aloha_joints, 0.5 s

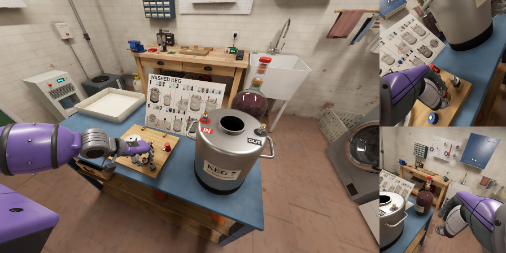R joints 117 95 -58 122 -78 64 -152, 435 -314 392, 17 32 -93, 97 10 21, 20, tips 15 29 125, 24 64 125, 6 64 125, -10 40 66. L joints 56 88 -61 122 57 -27 19, 400 304 40, 0 0 -100, -87 49 0, 19, tips 15 -30 125, 24 -64 125, 6 -64 126, -10 -40 66. Torso joints 397. Base. Head 18 43. Camera 176 26 523, 70 23 -68, 32 -95 0
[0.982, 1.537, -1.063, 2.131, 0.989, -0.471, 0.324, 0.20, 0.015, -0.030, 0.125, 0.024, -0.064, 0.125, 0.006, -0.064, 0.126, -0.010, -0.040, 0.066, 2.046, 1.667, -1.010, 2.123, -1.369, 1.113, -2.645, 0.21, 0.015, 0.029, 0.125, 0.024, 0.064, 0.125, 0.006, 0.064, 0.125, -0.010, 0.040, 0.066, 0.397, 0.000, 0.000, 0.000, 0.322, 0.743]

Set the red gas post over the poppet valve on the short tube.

[0.981, 1.537, -1.063, 2.131, 0.989, -0.471, 0.324, 0.02, 0.016, -0.044, 0.120, 0.023, -0.058, 0.124, 0.006, -0.056, 0.123, -0.009, -0.040, 0.063, 2.046, 1.666, -1.010, 2.123, -1.369, 1.113, -2.645, 0.21, 0.015, 0.029, 0.125, 0.023, 0.065, 0.125, 0.006, 0.064, 0.125, -0.010, 0.040, 0.066, 0.397, 0.000, 0.000, 0.000, 0.322, 0.743]
